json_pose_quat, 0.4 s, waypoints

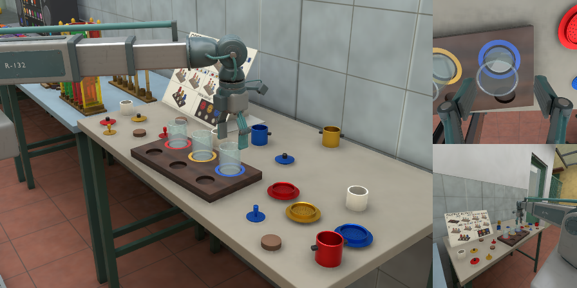R 604 -377 112, 0 0 -100, 0 -100 0, 73. Base. Camera -66 -1235 585, 54 74 -41, 81 -59 -2
{"arm": {"position": [0.604, -0.377, 0.112], "rotation": [0.002, 1.000, -0.001, 0.000], "gripper": 0.073}, "base": [0.000, 0.000, 0.000]}

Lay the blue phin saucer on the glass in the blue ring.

{"arm": {"position": [0.621, -0.549, 0.106], "rotation": [0.000, 1.000, -0.031, 0.000], "gripper": 0.076}}
